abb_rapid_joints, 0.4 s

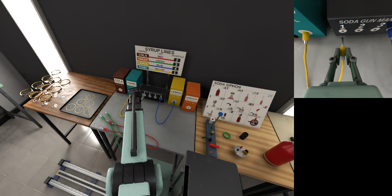R joints 68 80 46 52 -17 -49 30, 250 -639 70, -1 -56 -83, -100 2 0, 17. Torso joints 714. Base. Head -73 45. Camera -21 92 857, 21 -68 -71, -96 -29 0
MoveAbsJ [68.4,80.1,46.3,51.6,-16.8,-49.2,30.1], vmax, fine, tool0;
g_MoveTo 16.6;
Set_torso [714.3];
Set_base [0.0,0.0,0.0];
Set_head [-73.1,44.9];

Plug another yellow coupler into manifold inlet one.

MoveAbsJ [68.7,79.3,51.7,57.0,-17.2,-48.5,30.6], vmax, fine, tool0;
g_MoveTo 0.0;
Set_head [-73.0,44.9];
